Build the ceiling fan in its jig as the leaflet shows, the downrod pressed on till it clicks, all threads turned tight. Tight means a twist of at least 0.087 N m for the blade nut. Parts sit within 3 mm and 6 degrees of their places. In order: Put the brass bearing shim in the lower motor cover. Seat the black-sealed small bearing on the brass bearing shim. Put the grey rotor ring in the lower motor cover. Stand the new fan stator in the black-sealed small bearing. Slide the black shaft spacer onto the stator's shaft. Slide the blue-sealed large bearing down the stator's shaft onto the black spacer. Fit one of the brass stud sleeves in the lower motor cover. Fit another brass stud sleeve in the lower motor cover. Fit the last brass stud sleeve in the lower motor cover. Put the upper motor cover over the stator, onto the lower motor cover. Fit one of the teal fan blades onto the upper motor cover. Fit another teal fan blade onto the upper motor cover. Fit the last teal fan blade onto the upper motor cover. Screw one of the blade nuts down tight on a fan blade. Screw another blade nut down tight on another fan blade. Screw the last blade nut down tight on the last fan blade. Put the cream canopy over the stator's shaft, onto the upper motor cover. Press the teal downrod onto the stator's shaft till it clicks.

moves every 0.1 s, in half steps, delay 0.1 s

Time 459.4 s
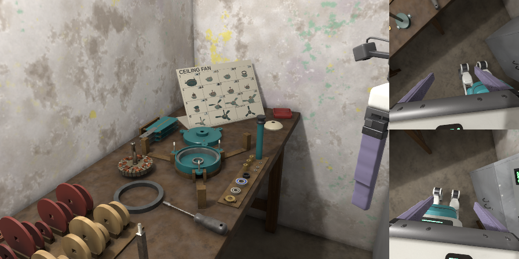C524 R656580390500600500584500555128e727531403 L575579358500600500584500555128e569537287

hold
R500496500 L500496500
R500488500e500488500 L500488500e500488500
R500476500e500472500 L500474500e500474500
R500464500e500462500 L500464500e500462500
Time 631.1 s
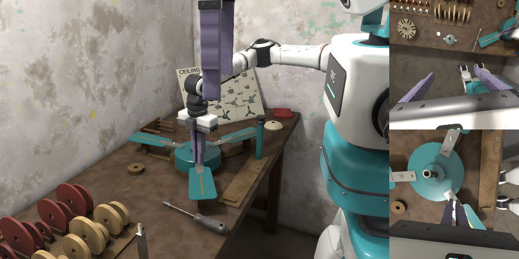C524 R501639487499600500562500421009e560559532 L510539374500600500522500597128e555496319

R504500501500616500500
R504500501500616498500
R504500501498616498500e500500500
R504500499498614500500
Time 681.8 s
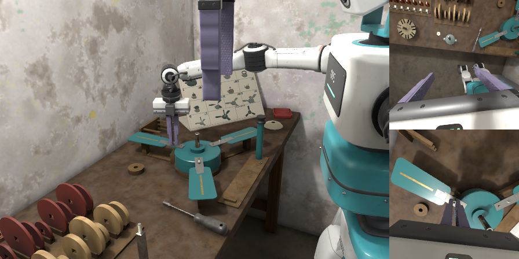C524 R478640523500600500594500467009e552560524 L510539374500600500522500598128e555496319

R504500501500614500500
R504502501498614500500
R504502501498616500500
R504502499500616498500
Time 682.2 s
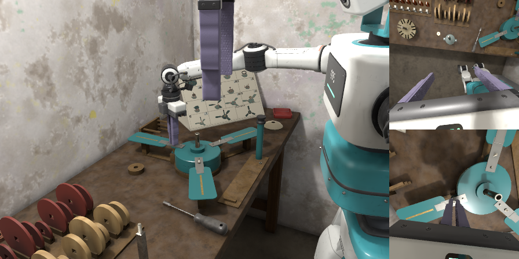C524 R478640524499600500534500406009e553560524 L510539374500600500522500598128e555496319

R504502499500616498500
R504502499498616498500
R504502499498616500500
R505502497500616500500e498490502
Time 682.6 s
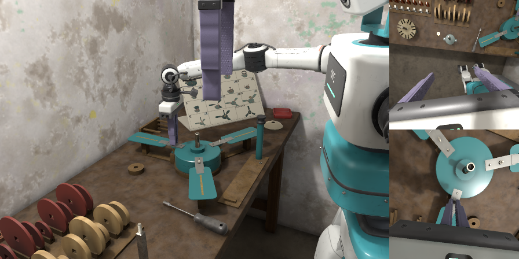C524 R478640524500600500448500414009e553560524 L510539374500600500522500597128e555496319

R505502497498614498500
R503502497498614498500
R503502497498616500500
R503502497498616500500
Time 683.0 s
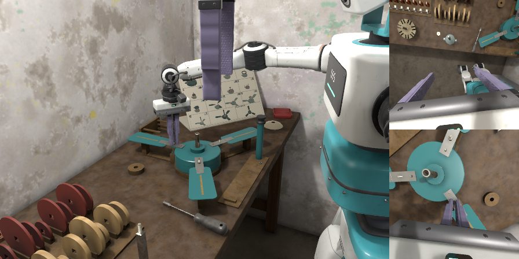C524 R478640524500600500401500486009e552559524 L510539374500600500522500597128e555496319

R503502497498614500500
R503502497498614500500
R501502496498614500500
R501502496498606500500
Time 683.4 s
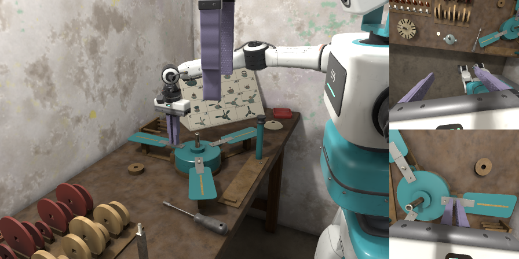C524 R478640524499600500427499568009e552559524 L510539374500600500522500597128e555496319

R500502498498588500500
R500502498498552500500
hold
hold
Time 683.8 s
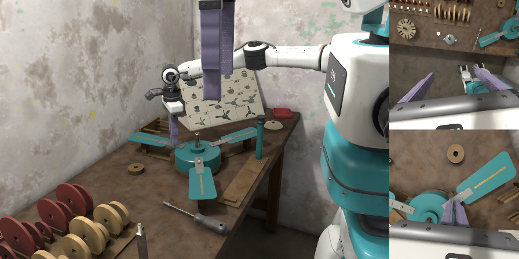C524 R478640524500600500472500596009e552559524 L510539374500600500522500597128e555496319

hold
R500502498500500498510
R500502498500500498507
hold
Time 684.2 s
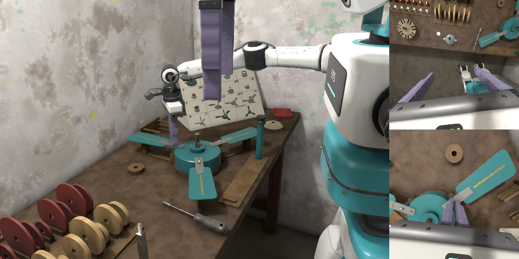C524 R478640524500600500472500596011e552559524 L510539374500600500522500597128e555496319

hold
hold
hold
R500498502500474502500
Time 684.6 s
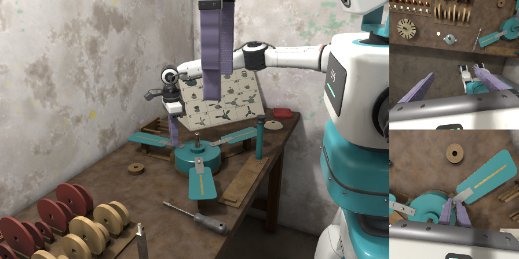C524 R478640523501600500472500596016e552559524 L510539374500600500522500598128e555496319

R500498500500426500500
R500500500500394500500
R500500500500386500500
R500500502500386500500
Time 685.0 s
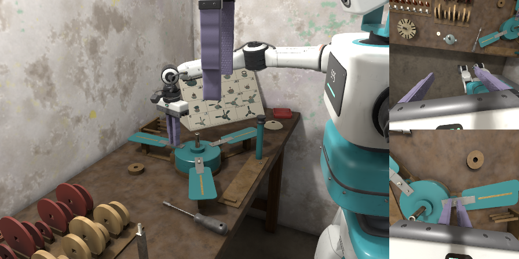C524 R479640523500600500416500555016e552559524 L510539374500600500522500597128e555496319

R500500500500384500500
R500500500500384500500
R500500500500384500500
R498500500500384500500
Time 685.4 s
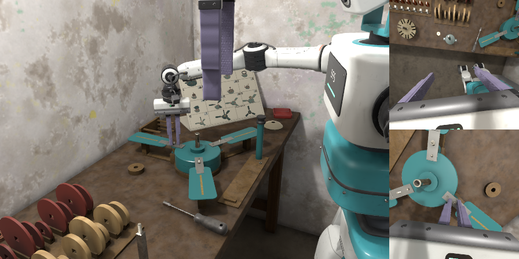C524 R479640523500600500405500469016e552560524 L510539374500600500522500597128e555496319

R500500500500384500500
R500500500500384500500
R500500500500386502500
R500500500500386502500
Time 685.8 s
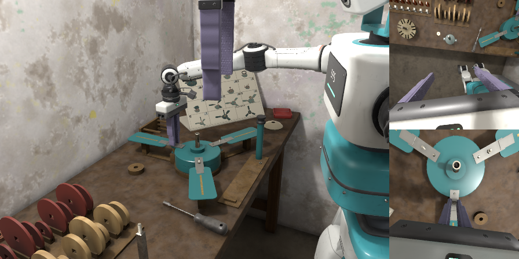C524 R478640523500600500464500407016e552560524 L510539374500600500522500597128e555496319

R500500500500384500500
R500500500500384500500
R500500500500384500500
R500500500500384500500
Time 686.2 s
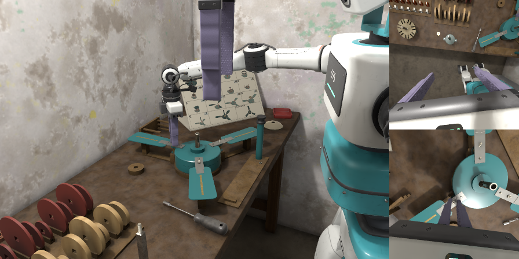C524 R478640523500600500550500413016e553561524 L510539374500600500522500597128e555496319

R500500500500384500500
R500502500500386500500
R500502500500386500500
R500500500500384500500
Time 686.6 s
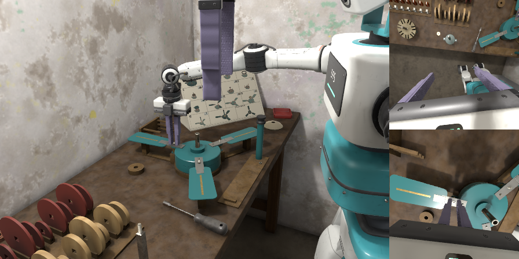C524 R478640524500600500599500484016e553561524 L510539374500600500522500597128e555496319

R500498500500384500500
R500500500500390500500
R500500500500402500500
R500500500502430500484
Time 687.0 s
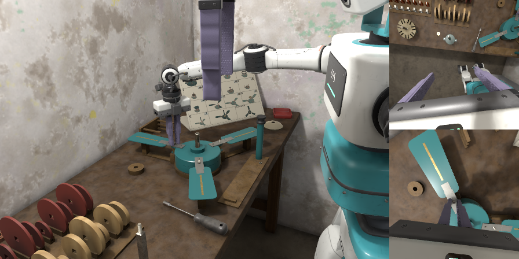C524 R478640524500600500578500562016e553561524 L510539374500600500522500597128e555496319

R500500500502468500500
hold
hold
hold
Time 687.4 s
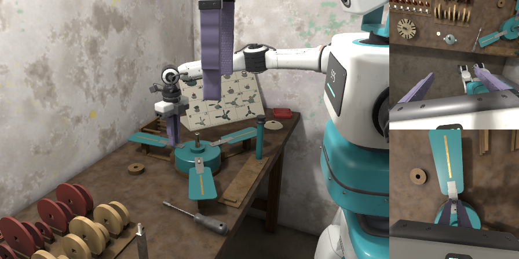C524 R478640523500600500569500573009e553561524 L510539374500600500522500597128e555496319

hold
R500500500500526500500
R500500500500574500500
R500500500500606500500e498492500
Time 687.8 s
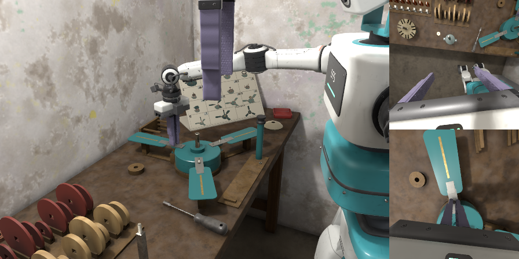C524 R478640523500600500586500552009e553561524 L510539374500600500522500597128e555496319

R500500500500614500500
R502500500500616500500
R502500500500616500500
R502500500500614500500
